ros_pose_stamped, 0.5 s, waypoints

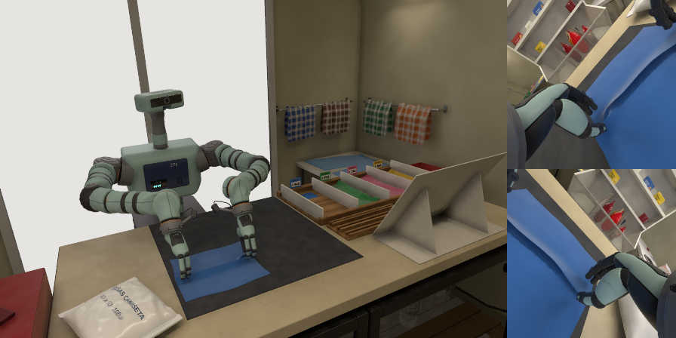R 679 -84 23, 1 -1 -100, 100 -4 1, 26, tips 13 20 104, 18 59 105, 3 59 105. L 675 114 22, 1 -1 -100, -100 4 -1, 26, tips 13 -20 105, 18 -59 105, 3 -59 105. Base. Camera 1530 -236 589, -87 39 -31, 43 90 -5
right_pose: {position: {x: 0.6789, y: -0.0836, z: 0.0231}, orientation: {x: 0.721, y: 0.693, z: 0.002, w: 0.008}}
right_gripper: {position: 0.0263}
right_thumb: {thumb_x: 0.0128, thumb_y: 0.0197, thumb_z: 0.1043}
right_index: {index_x: 0.0177, index_y: 0.0585, index_z: 0.1053}
right_middle: {middle_x: 0.0031, middle_y: 0.0587, middle_z: 0.1051}
left_pose: {position: {x: 0.6748, y: 0.1142, z: 0.0224}, orientation: {x: -0.691, y: 0.722, z: -0.008, w: 0.002}}
left_gripper: {position: 0.0264}
left_thumb: {thumb_x: 0.0126, thumb_y: -0.0197, thumb_z: 0.1046}
left_index: {index_x: 0.0178, index_y: -0.0588, index_z: 0.1052}
left_middle: {middle_x: 0.0034, middle_y: -0.0586, middle_z: 0.1053}
base: {forward: 0.0000, left: 0.0000, turn_left: 0.000}

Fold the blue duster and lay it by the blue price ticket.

right_pose: {position: {x: 0.6781, y: -0.0835, z: 0.0097}, orientation: {x: 0.721, y: 0.693, z: 0.002, w: 0.008}}
right_gripper: {position: 0.0265}
right_thumb: {thumb_x: 0.0126, thumb_y: 0.0194, thumb_z: 0.1044}
right_index: {index_x: 0.0177, index_y: 0.0586, index_z: 0.1052}
right_middle: {middle_x: 0.0032, middle_y: 0.0582, middle_z: 0.1050}
left_pose: {position: {x: 0.6744, y: 0.1146, z: 0.0089}, orientation: {x: -0.692, y: 0.722, z: -0.008, w: 0.002}}
left_gripper: {position: 0.0260}
left_thumb: {thumb_x: 0.0126, thumb_y: -0.0195, thumb_z: 0.1047}
left_middle: {middle_x: 0.0034, middle_y: -0.0587, middle_z: 0.1052}
